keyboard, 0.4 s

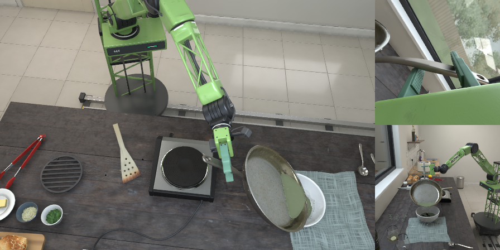R 146 853 394, 7 1 -100, -24 -97 -3, 59. Base. Camera 1255, 2 83 56, 100 -3 0

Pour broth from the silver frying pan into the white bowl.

> d3 r3 j1 x5
